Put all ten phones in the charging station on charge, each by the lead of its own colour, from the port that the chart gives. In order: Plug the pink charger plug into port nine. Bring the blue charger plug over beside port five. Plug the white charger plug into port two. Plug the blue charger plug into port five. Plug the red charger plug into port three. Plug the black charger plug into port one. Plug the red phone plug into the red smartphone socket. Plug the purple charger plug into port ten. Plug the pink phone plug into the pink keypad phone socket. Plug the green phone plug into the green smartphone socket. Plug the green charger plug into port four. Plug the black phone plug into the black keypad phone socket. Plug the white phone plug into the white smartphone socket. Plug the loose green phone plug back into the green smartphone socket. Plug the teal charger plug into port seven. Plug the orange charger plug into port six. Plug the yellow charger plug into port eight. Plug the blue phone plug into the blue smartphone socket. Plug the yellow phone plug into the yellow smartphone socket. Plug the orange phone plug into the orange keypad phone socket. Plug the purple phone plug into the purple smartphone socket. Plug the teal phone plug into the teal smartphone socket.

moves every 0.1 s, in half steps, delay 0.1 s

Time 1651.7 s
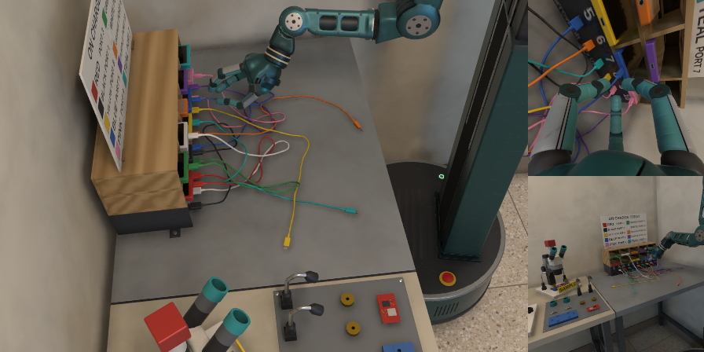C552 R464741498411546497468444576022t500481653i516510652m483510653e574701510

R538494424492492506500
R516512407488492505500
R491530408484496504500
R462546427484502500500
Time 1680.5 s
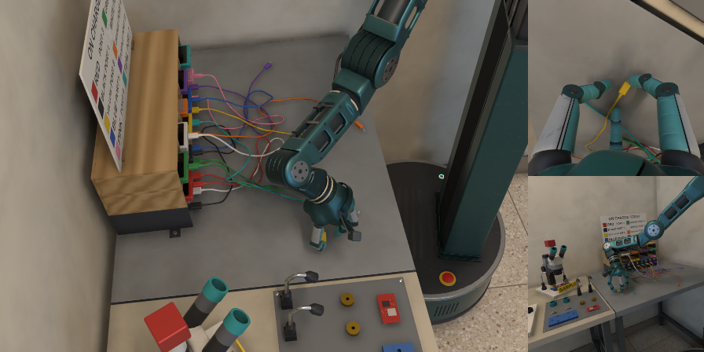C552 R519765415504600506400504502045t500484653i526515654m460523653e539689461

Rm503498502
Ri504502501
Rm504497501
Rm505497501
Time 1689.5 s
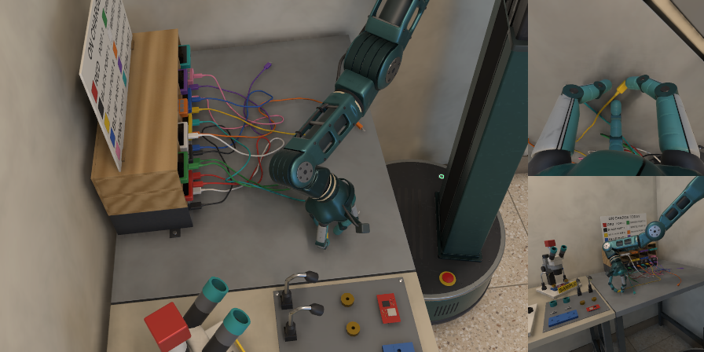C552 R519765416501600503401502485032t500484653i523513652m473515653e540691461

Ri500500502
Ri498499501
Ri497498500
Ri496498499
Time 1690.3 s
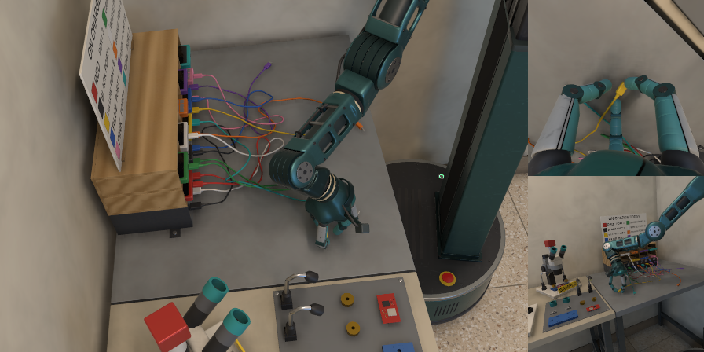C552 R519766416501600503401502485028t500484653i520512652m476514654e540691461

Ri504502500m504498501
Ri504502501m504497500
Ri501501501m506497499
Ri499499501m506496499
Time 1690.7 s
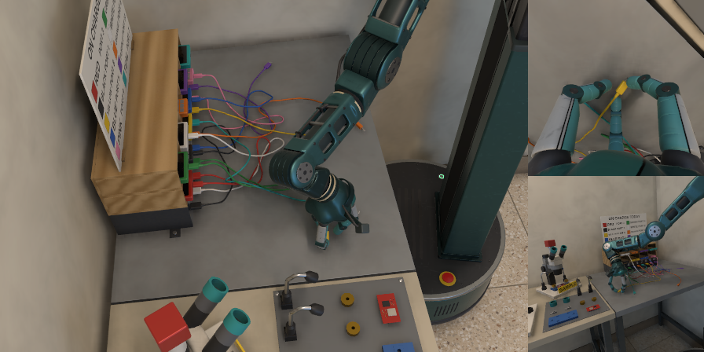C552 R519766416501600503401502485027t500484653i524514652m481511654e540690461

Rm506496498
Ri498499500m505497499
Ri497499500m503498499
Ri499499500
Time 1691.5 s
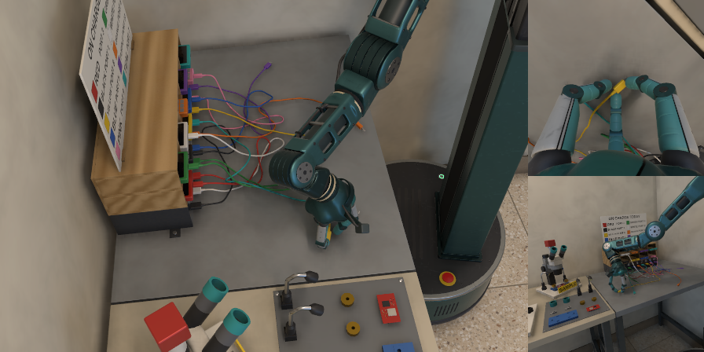C552 R519765416501600503401502485020t500484653i522513652m488507653e540690461

Rm503498498
Rm501500500
Ri500500501m499500501
Rt500505501m504498500
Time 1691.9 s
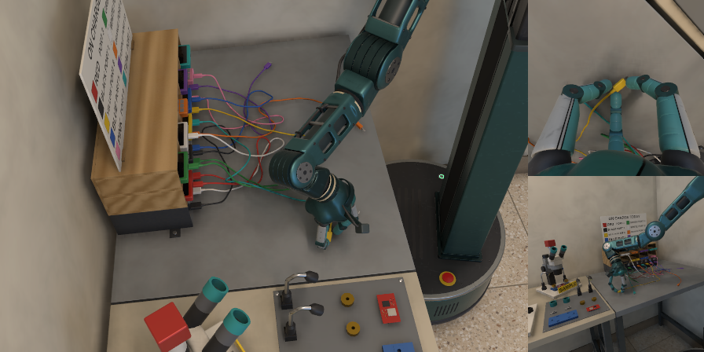C552 R519766416501600503401502485020t500484653i523513652m489507652e540690461

Ri499499501
Rt500506499
Rt500508498i497499500m505497499
Rt500509498i497498499
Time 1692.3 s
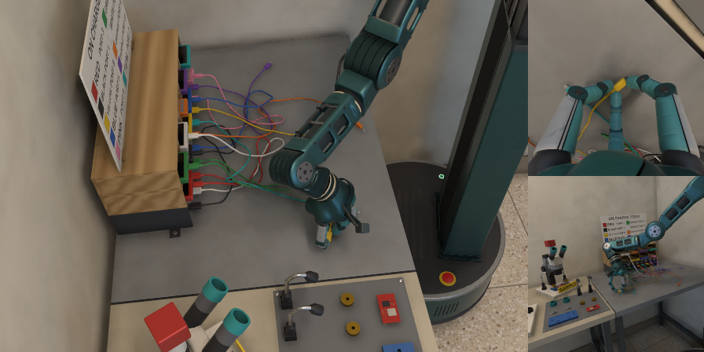C552 R519765416501600503401502485017t500488654i523513653m490506653e540690461

Rt500509497i496498498m506497498
Rt500512495m508496496
Rt500514493
Rt500513493
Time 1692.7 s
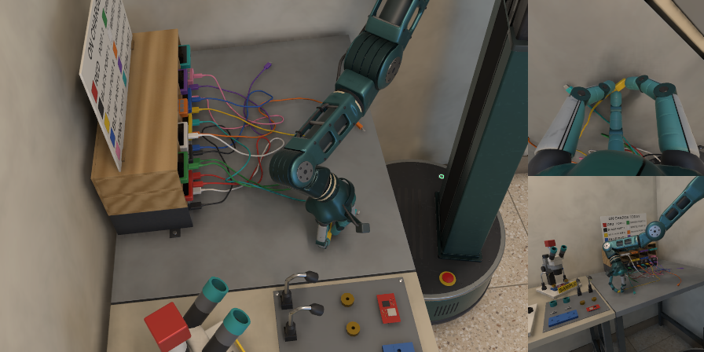C552 R519765416501600503401502485013t500491654i521512652m491505653e540691461

hold
hold
hold
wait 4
R499496502502502501500
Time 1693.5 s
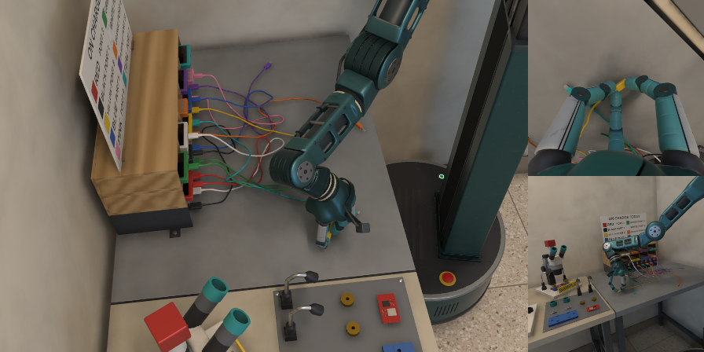C552 R519765416501600503401502485012t500491653i521512652m491505653e540691461

R499488502502506501500
R500482500500516500500t500500499i502501501
R500480500500524500500m506496497
R498480501500528500500t500499499i503502501
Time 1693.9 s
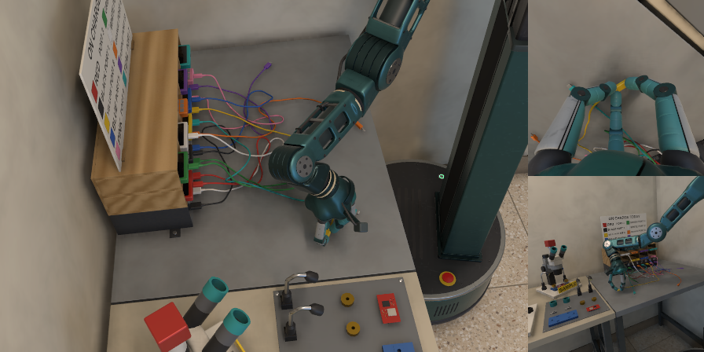C552 R519762416501600504400502496014t500490653i522513653m491505653e542693464

R498482501500528500500t500502499i501500500
R499488502501520498500t500504499
R500496500t500506498
hold
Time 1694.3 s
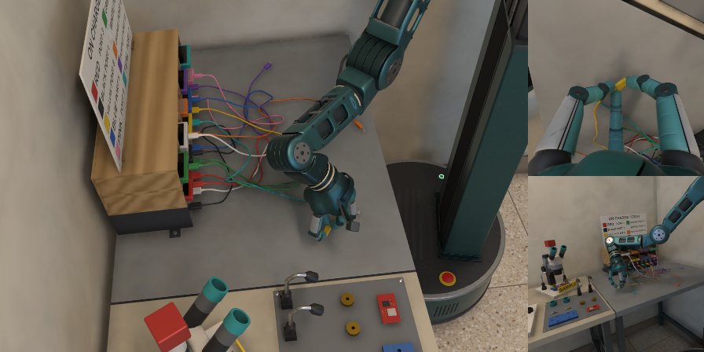C552 R519759416503600504401502510014t500490653i523513653m492505653e542695466

hold
hold
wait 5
Rt500503499i496498501
Rt500504499
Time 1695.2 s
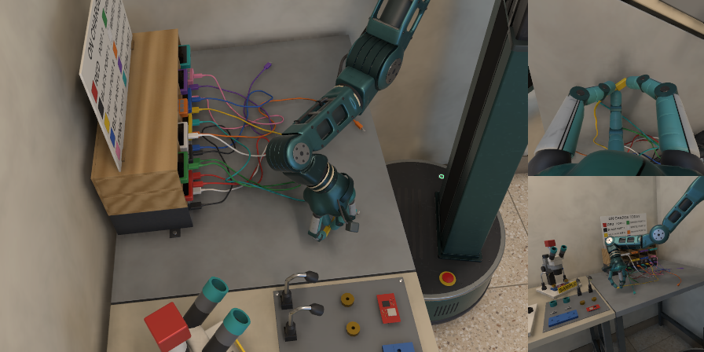C552 R519759416503600504400502510013t500490653i521512653m492505653e542695466

Rt500506498m506497497
Rt500508497i495497500
Rt500508496i495497499
Rt500509495i494497499
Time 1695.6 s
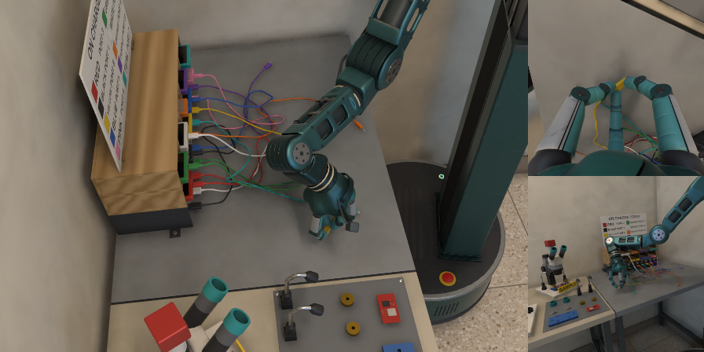C552 R519759416503600504400502510011t500491653i519511655m491505653e542695466

hold
hold
hold
hold
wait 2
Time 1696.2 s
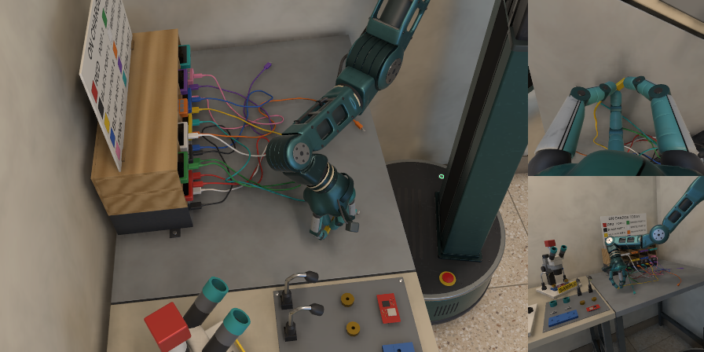C552 R519759416503600504400502510011t500492653i519511655m491505653e542695466

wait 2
R500496500
R500486500e501488502
R500470500e501472502
R500454500e501462502
R500450500e501462502
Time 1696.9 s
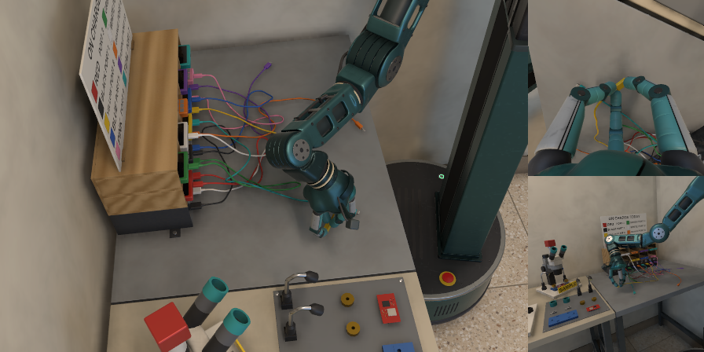C552 R519755416503600504400502510011t500492653i519511655m491505653e542690466

R500456500e501464502
R500466500500500500500e501464502
R500466500e501462502
R500462500e501460502
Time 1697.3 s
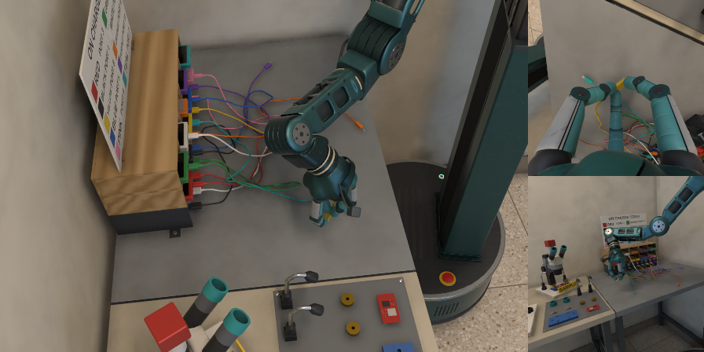C552 R519746416502600503400502510011t500492653i519511655m491505653e542682466

R500460500e502460501
R502468501e500460500
R500484500e500468500
R500496500e500486500
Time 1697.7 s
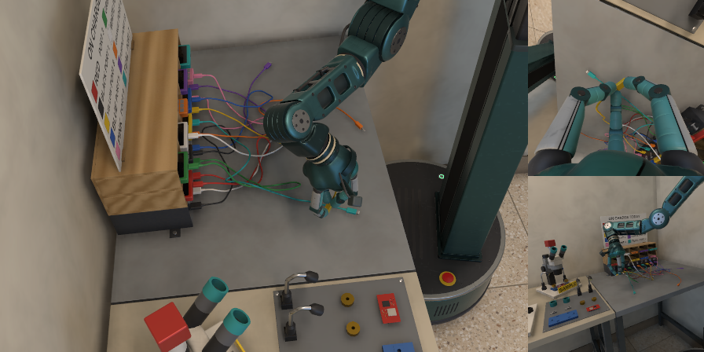C552 R519739416502600503400502510011t500492653i519511655m491505653e542674466

Re501500502
hold
hold
hold
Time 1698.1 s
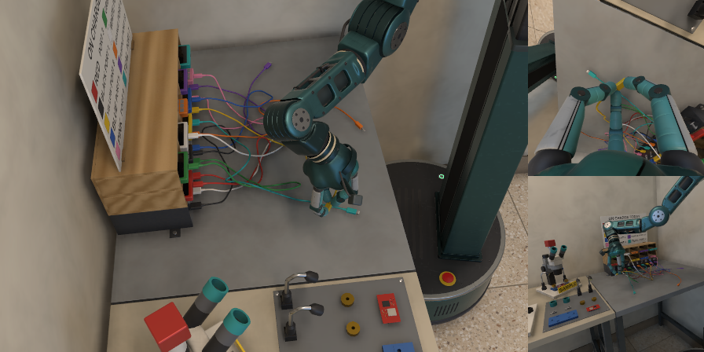C552 R519739416502600503400502510011t500492653i519511655m491505653e542674466

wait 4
R501502511487502511500
R501502525473504522500
R503504549468510526500
R502504567466516526500
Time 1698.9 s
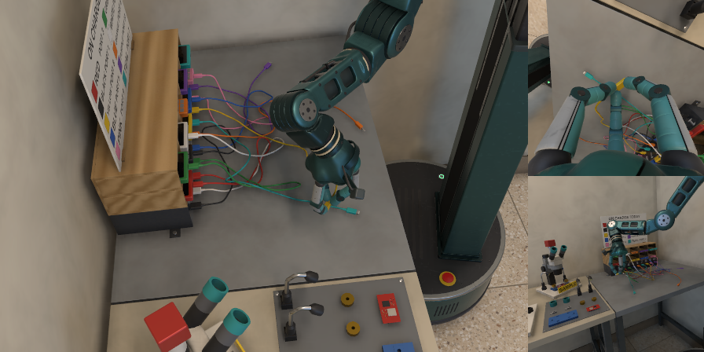C552 R519739419493599491401494512011t500492653i519511655m491505653e551685479

R498506582466520524500
R491504589471524523500
R487502590473528522500
R481498588476530520500
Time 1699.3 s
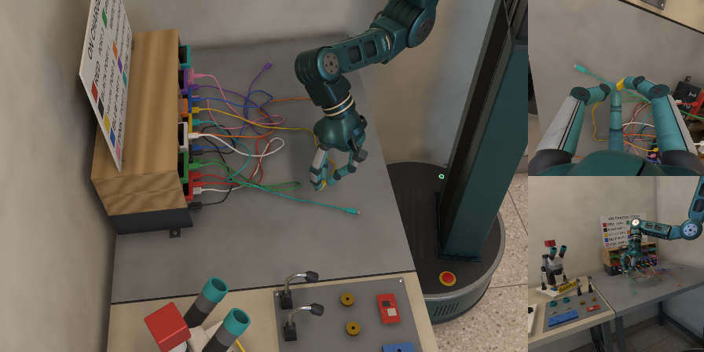C552 R517740438471591470408481533010t500492653i519511655m491505653e568695502

R476494587479532521500
R470490583481534522500
R463488579483534524500
R454486574485536525500
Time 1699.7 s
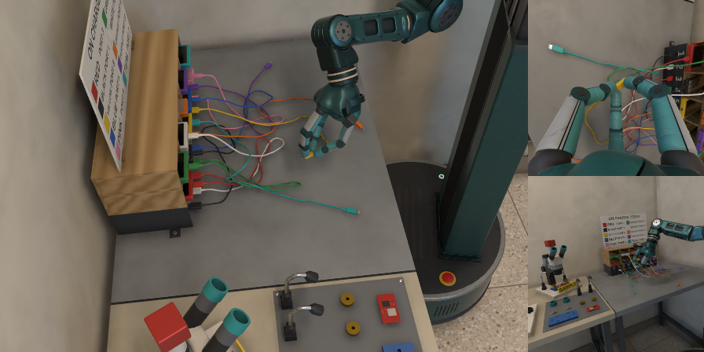C552 R511738454452581466420475554010t500492653i519511655m491505653e584696512

R446484566487534525500
R441482560490530528500
R435480552491528531500
R431480547494524529500
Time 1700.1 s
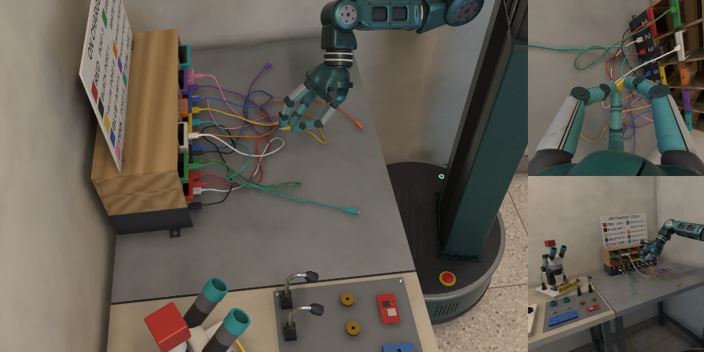C552 R499733468431567473440468573010t500492653i519511655m491505653e592695513

R425482539496522528500
R420484533496518528500
R418488527499516525500
R415492520500514523500
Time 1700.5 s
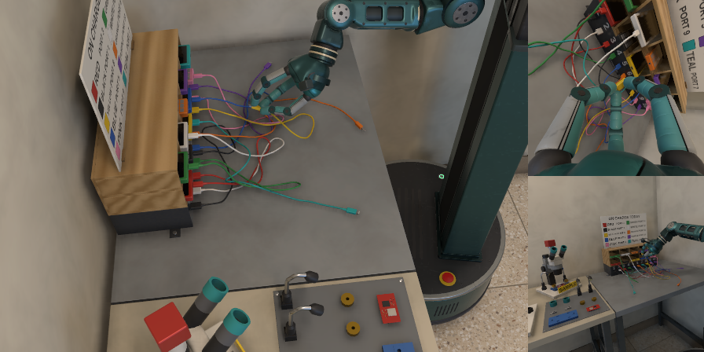C552 R480729477414548483461460583010t500492652i519511655m491505653e588696511

R414496511500510521500
R413500507501508517500
R412500502503506513500
R417500499504504509500
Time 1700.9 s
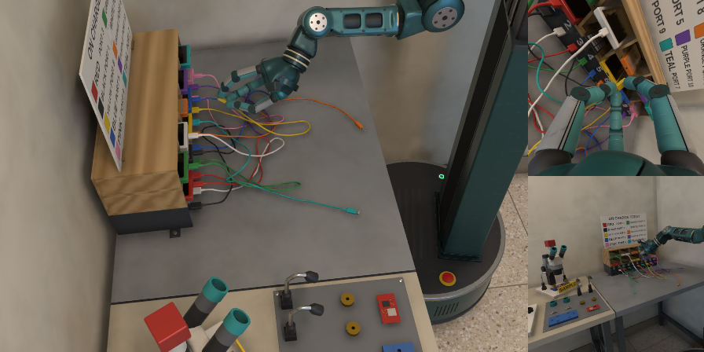C552 R463728479408538489471455585010t500492652i519511655m491505653e574696509

R430500497502504507500
R445500497
R469500498
hold
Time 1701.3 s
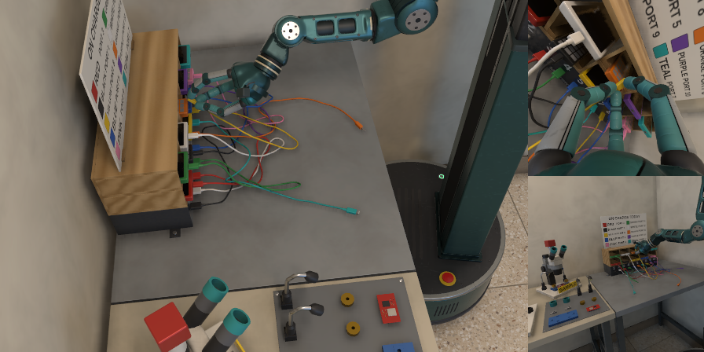C552 R449728478406534491475453585010t500492652i519511655m491505653e564695508

hold
hold
hold
hold
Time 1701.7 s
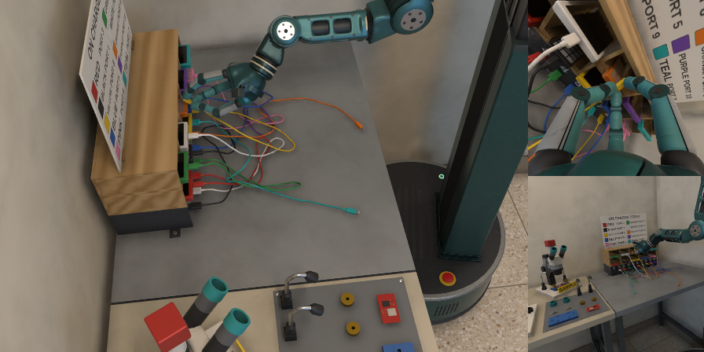C552 R449728478406534491475453585010t500492652i519511655m491505653e564695508

hold
hold
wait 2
R492494500
R484490498
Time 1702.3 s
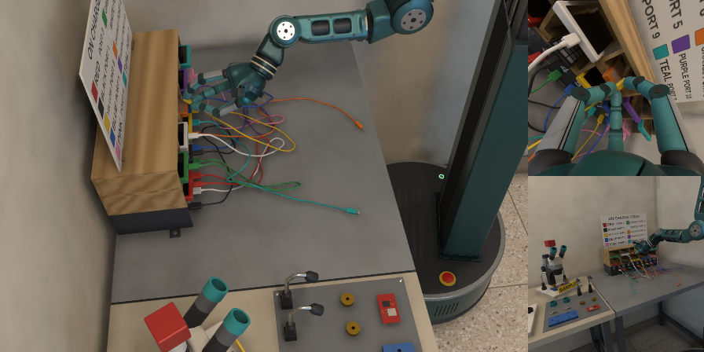C552 R449728478406534491475453585011t500492652i519511655m491505653e563695508

R488486499
R500488500
R508486500
R510484501
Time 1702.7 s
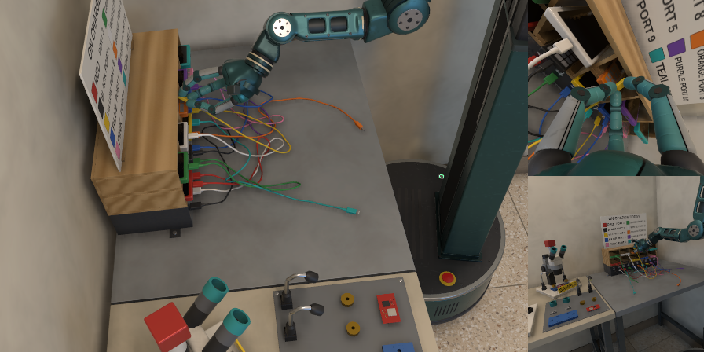C552 R448725478407534491475453585008t500492652i517510654m491505654e562694508

R508482500t500499501
R506482502t500497502
R502488501t500496502
Rt500499500
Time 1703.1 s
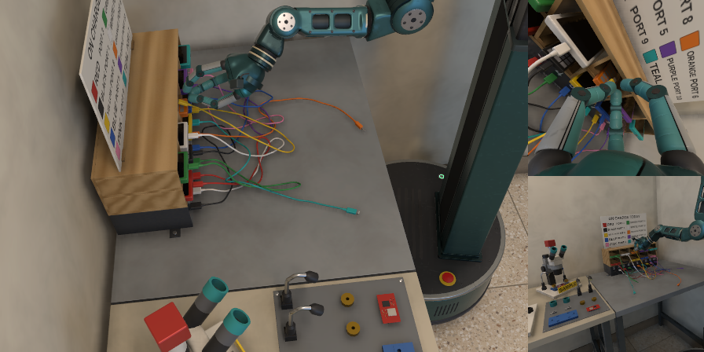C552 R449722478406534491475453585005t500490654i514508653m494503652e564695508

Rt500501499
Rt500502499
hold
hold
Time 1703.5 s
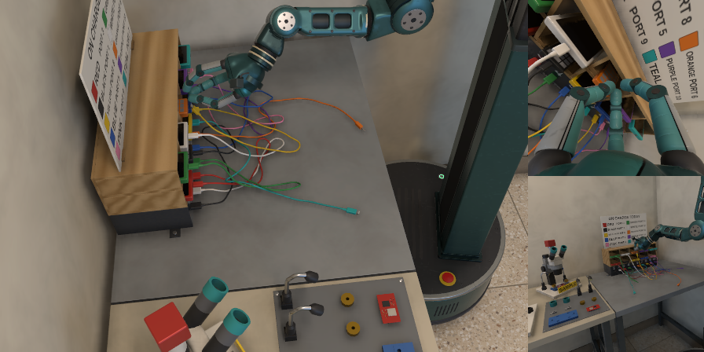C552 R449722478406534491475453585005t500490653i514508653m495503652e564695508

hold
hold
hold
hold
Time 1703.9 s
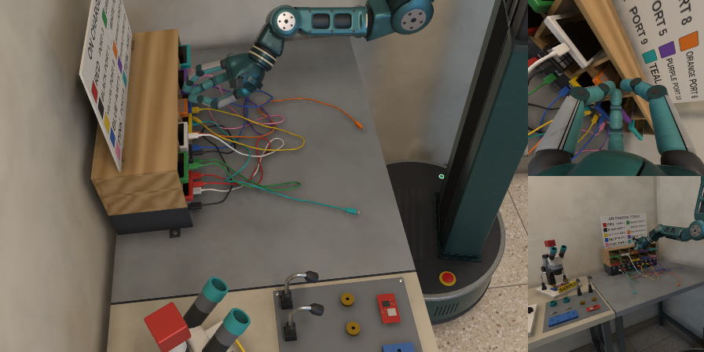C552 R449722478406534491475453585005t500490653i514508653m495503652e564695508

hold
hold
hold
hold
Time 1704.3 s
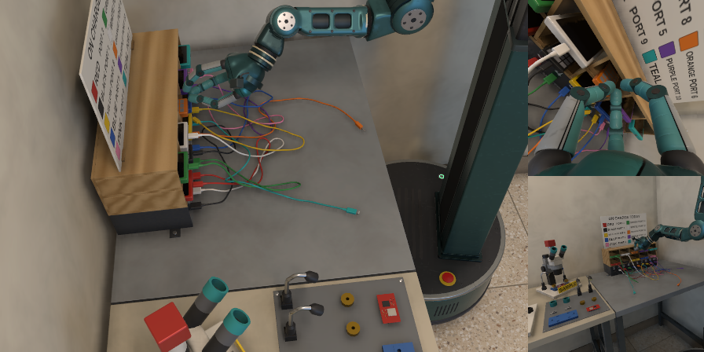C552 R449722478406534491475453585005t500490653i514508653m495503652e564695508

hold
hold
hold
hold
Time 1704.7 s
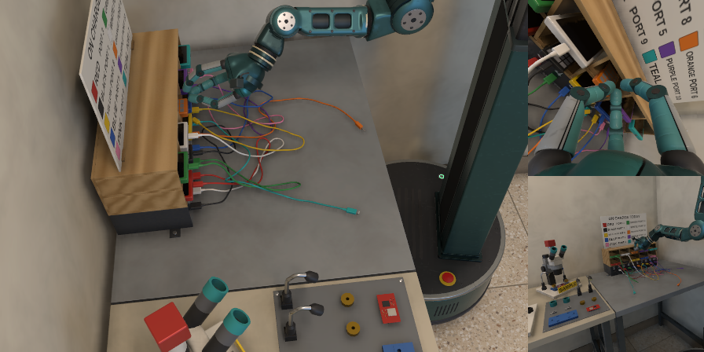C552 R449722478406534491475453585005t500490653i514508653m495503652e564695508

hold
hold
hold
hold
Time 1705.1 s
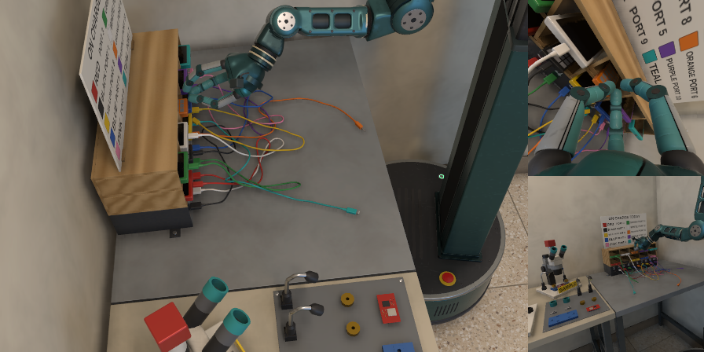C552 R449722478406534491475453585005t500490653i514508653m495503652e564695508

hold
R524504503t500497499i497498499m494504501
R548510505501500498500t500494499i500500499m491505501
R565520506499506487500
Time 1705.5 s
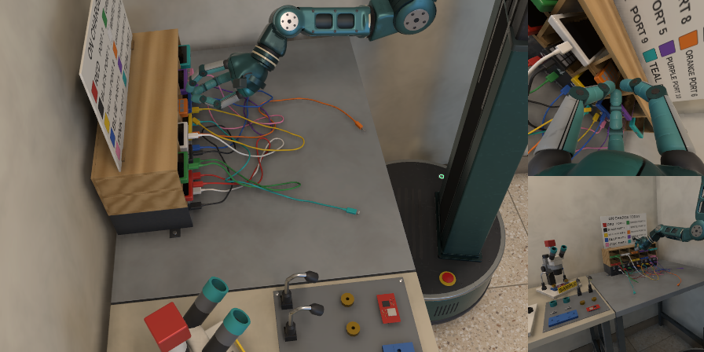C552 R454723479407535491474453584009t500487652i513507653m491505652e569695508

R569524507499512475500
R565530506500518465500
R557534506500522463500
R548534505502518471500
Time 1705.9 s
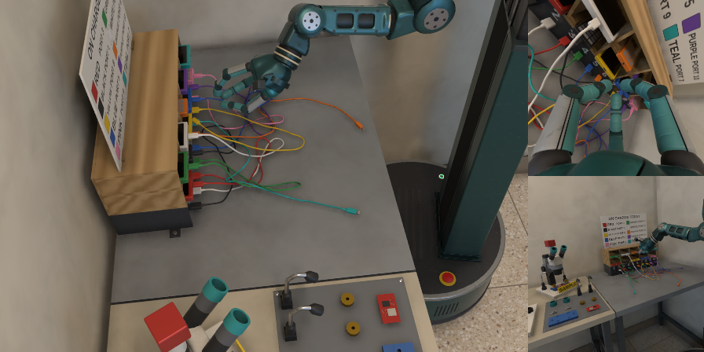C552 R469730480418557503475460588016t500484652i514508652m486508653e576696509

R542532506501510482500
R526518503500504492500
R510506501
hold
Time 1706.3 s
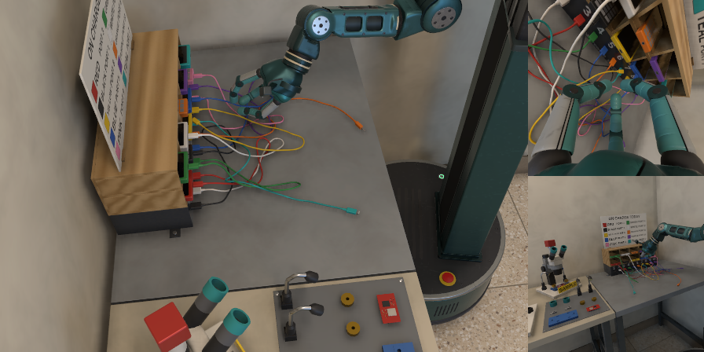C552 R474734481421561506476461589016t500484652i514508652m486508653e579696510

hold
hold
hold
R500500500
hold
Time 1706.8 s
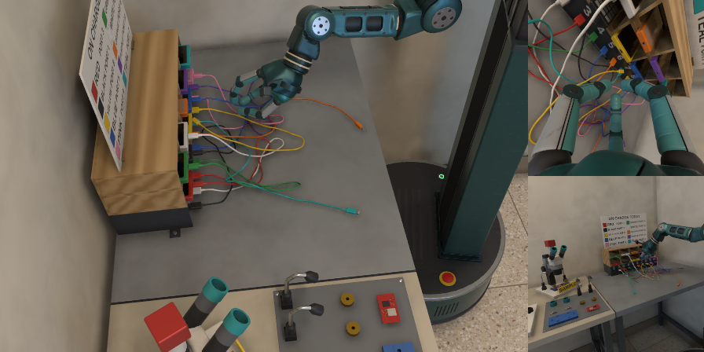C552 R474734481421561506476461589016t500484652i514508652m486508653e579696510

hold
hold
hold
R484520512496520499500
R467538522492542498500
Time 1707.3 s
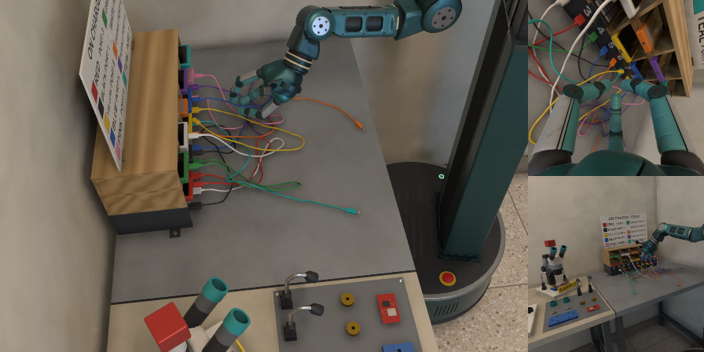C552 R472735482422562509480461590016t500484652i514508652m486508653e578696510

R456548525487556501500
R450548523482560505500
R445548518478556511500
R443544509478550512500
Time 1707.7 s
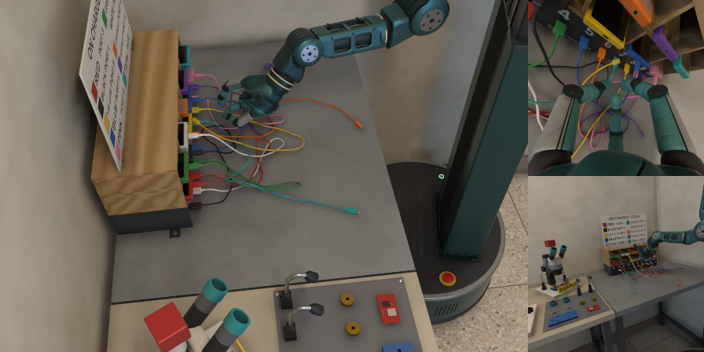C552 R462746488429562533520473594016t500484652i514508652m486508653e569695506

R448536502483534508500
R455524496489516503500
R474514497496506501500
R492504500498502501500
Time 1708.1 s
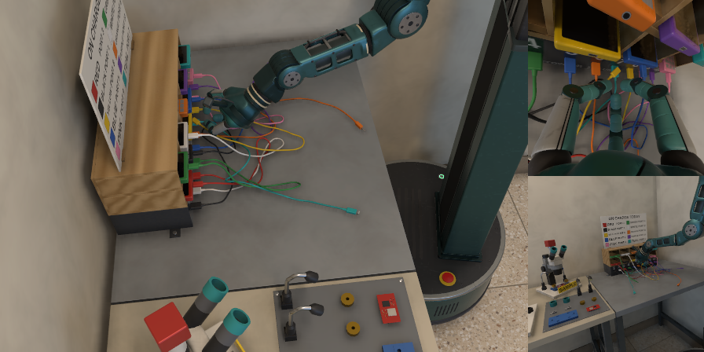C552 R453752488433563539536482591016t500484652i514508652m486508653e558693503

hold
hold
Rt500502500i496498500m502499500
hold
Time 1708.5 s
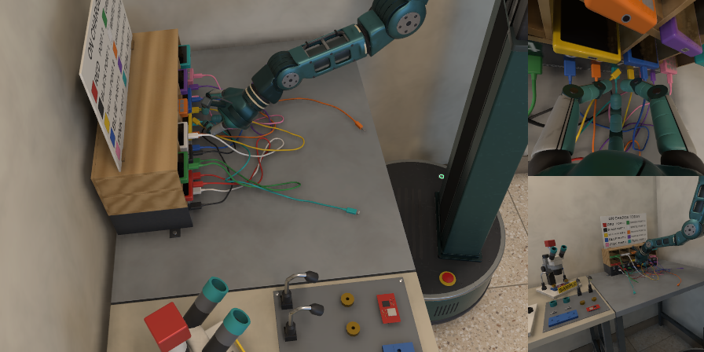C552 R453751488432563539536482592015t500485652i514508652m486508653e558693503

hold
hold
hold
hold
hold
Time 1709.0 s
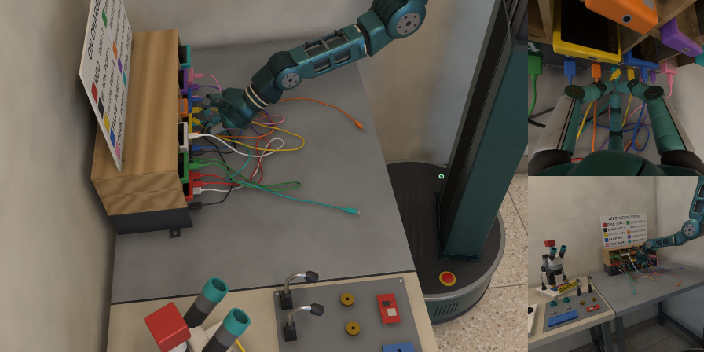C552 R453751488432563539536482592010t500486652i511506652m488507653e558693503

hold
hold
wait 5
R487508501504502501500
R475516501508504502500
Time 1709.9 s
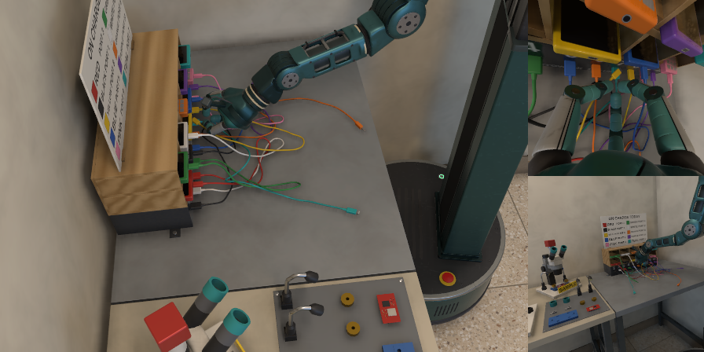C552 R452752488432562540537482591010t500486652i511506652m488507653e557693502

R474520503
R480520505502502501500
R488516505
R493510504
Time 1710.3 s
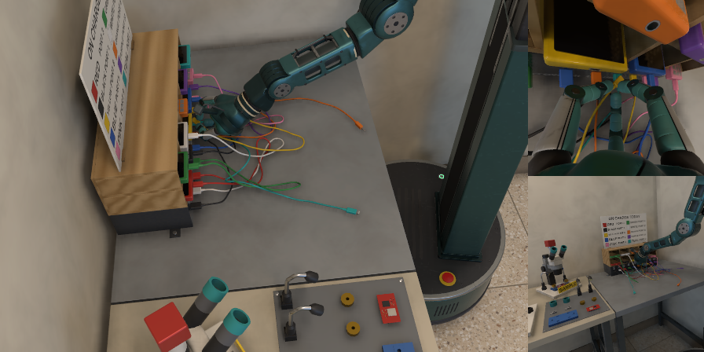C552 R448756489433560543539479590010t500486652i511506652m488507653e551691500

R495508503
R497506503
R498504501
Rt500498501
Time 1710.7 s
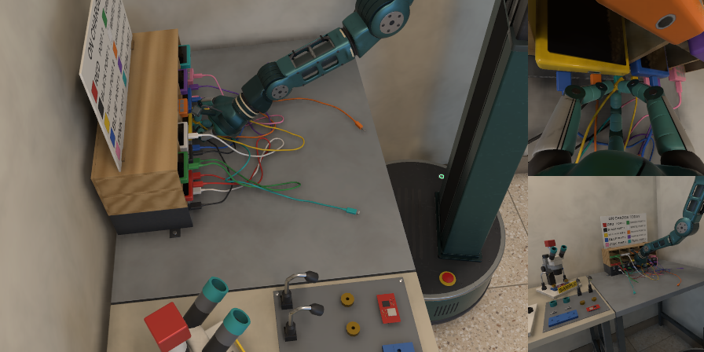C552 R447757490433561543539480590010t500487652i511506652m488507653e549690500

hold
Rt500497502
R500500500t500496502
Rt500496502
hold
Rt500497501
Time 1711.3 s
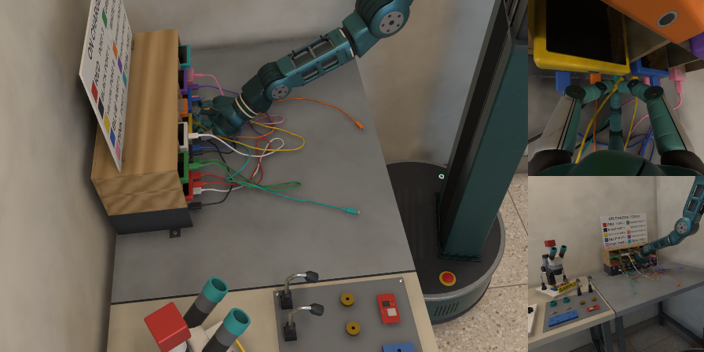C552 R447757490433561542539480590011t500485653i511506652m488507653e549690500

Rt500498500
Rt500501499m504497499
Rt500505500
Rm505497499
Rt500505500m504498499
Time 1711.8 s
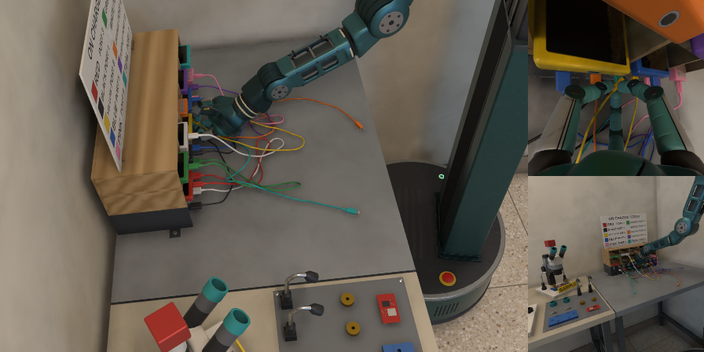C552 R447757490433561543539480590006t500488653i511506652m491505652e549690500

Rt500505500m505497499
Rt500506499
Rt500508498m506496497
Rt500509495m508495495
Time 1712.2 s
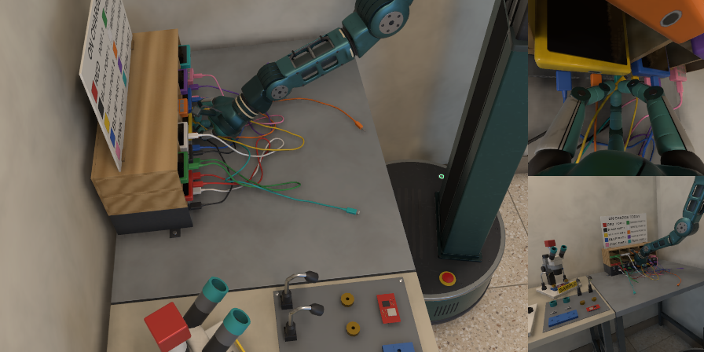C552 R447757489433561543538480590005t500490654i511506652m492505653e549690500

hold
Rt500505495
hold
hold
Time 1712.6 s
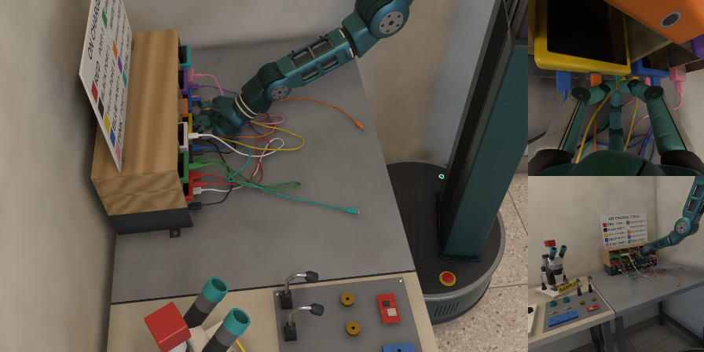C552 R447757489433561543538480590004t500490653i511506652m492504652e549690500

hold
R503500497
R504500495
R505500495
